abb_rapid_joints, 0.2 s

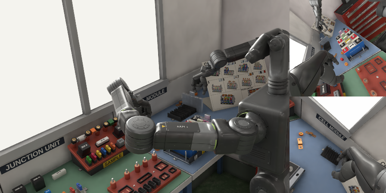R joints 129 48 -123 111 77 -59 66, 510 -208 1039, -1 1 -100, 100 2 -1, 23, tips 15 21 124, 15 73 125, 6 43 74, -10 40 66, -22 39 59. L joints 105 53 -92 83 128 -79 -59, 487 231 1056, 0 0 -100, -1 100 0, 24, tips 15 -19 124, 15 -74 126, 6 -43 74, -10 -40 66, -22 -39 59. Torso joints 284. Base. Camera -412 1020 1724, 68 -61 -41, -69 -72 -8
T_ROB_R: MoveAbsJ [129.1,48.2,-122.8,111.4,77.0,-58.8,66.0], vmax, fine, tool0;
T_ROB_R: g_MoveTo 22.7;
T_ROB_R: Set_thumb [14.5,20.6,124.2];
T_ROB_R: Set_index [14.6,73.2,125.2];
T_ROB_R: Set_middle [6.2,43.5,73.7];
T_ROB_R: Set_ring [-10.1,40.5,65.8];
T_ROB_R: Set_little [-21.6,39.3,59.4];
T_ROB_L: MoveAbsJ [104.5,52.6,-91.8,83.1,127.8,-79.2,-59.5], vmax, fine, tool0;
T_ROB_L: g_MoveTo 24.2;
T_ROB_L: Set_thumb [15.1,-19.3,124.4];
T_ROB_L: Set_index [14.8,-73.9,125.6];
T_ROB_L: Set_middle [6.4,-43.1,73.6];
T_ROB_L: Set_ring [-9.8,-40.2,66.1];
T_ROB_L: Set_little [-21.6,-39.2,59.1];
Set_torso [283.7];
Set_base [0.0,0.0,0.0];

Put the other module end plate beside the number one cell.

T_ROB_R: MoveAbsJ [125.6,48.2,-122.4,101.1,79.7,-55.4,55.9], vmax, fine, tool0;
T_ROB_R: g_MoveTo 22.6;
T_ROB_R: Set_thumb [14.7,21.0,124.3];
T_ROB_R: Set_index [14.5,72.8,125.2];
T_ROB_R: Set_middle [6.1,43.4,74.0];
T_ROB_R: Set_ring [-10.2,40.5,65.3];
T_ROB_R: Set_little [-20.9,39.4,58.8];
T_ROB_L: MoveAbsJ [104.5,52.7,-91.8,83.2,127.7,-79.0,-59.5], vmax, fine, tool0;
T_ROB_L: g_MoveTo 24.6;
T_ROB_L: Set_thumb [15.3,-18.5,124.6];
T_ROB_L: Set_index [14.8,-73.8,125.6];
T_ROB_L: Set_middle [6.4,-43.3,73.3];
T_ROB_L: Set_ring [-9.8,-40.3,66.1];
T_ROB_L: Set_little [-21.4,-39.2,59.1];
Set_base [-0.1,0.0,0.0];
